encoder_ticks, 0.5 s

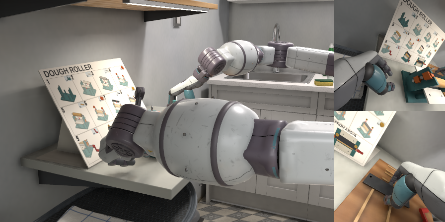R joints 132 37 -93 108 58 -78 74, 798 -44 900, 1 -1 -100, 100 1 1, 20, tips 21 30 152, 23 86 154, 9 54 85. L joints 112 88 -80 96 134 -49 24, 697 469 923, -6 -86 -51, -95 -10 28, 24, tips 22 -36 153, 30 -80 155, 6 -80 155. Torso joints 281. Base. Camera 235 1229 1249, 43 -87 -23, -90 -44 0
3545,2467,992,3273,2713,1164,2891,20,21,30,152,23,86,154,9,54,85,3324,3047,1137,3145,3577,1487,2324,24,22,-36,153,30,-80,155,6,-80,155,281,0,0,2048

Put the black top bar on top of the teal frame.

3607,2427,1026,3261,2781,1107,2890,5,23,58,144,27,59,146,9,54,79,3326,3048,1139,3145,3577,1485,2325,24,22,-36,154,30,-80,155,6,-80,154,279,0,0,2048
